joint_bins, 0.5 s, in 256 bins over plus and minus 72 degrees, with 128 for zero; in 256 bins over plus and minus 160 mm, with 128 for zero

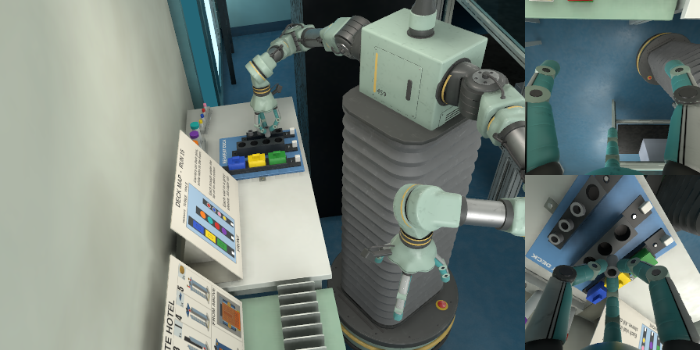R joints -26 67 19 132 110 -119 -3, 263 -431 132, 1 1 -100, 24 97 1, 15, tips 0 -17 146, 14 7 146, -13 8 146. L joints 83 65 -75 105 -133 124 -93, 456 382 269, 0 0 -100, 0 -100 0, 142, tips 0 82 147, 71 -41 147, -71 -41 147. Torso joints 510. Base. Camera 962 723 1136, -36 -64 -67, -81 57 -11

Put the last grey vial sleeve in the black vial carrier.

100 104 169 128 134 113 106 1 128 128 128 128 128 128 128 128 128 128 128 128 127 128 128 128 255 128 128 128 128 128 128 128 128 128 128 128 128 128
